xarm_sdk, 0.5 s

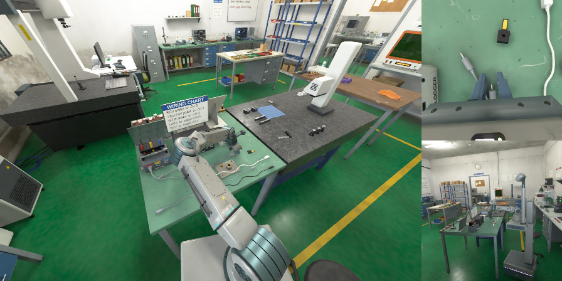R 656 -165 26, 13 -42 -90, -95 -31 1, 19. Base. Head -10 42. Camera 6 135 749, 73 -13 -67, -17 -98 0
arm.set_servo_cartesian([655.8, -164.9, 26.1, 179.5, -25.8, -71.8])
arm.set_gripper_position(151)
base.move(0.0, 0.0, 0.0)
head.move(-10.0, 42.0)

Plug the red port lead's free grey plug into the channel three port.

arm.set_servo_cartesian([653.1, -155.4, 17.1, 179.6, -25.9, -71.8])
base.move(-0.1, 0.0, 0.0)
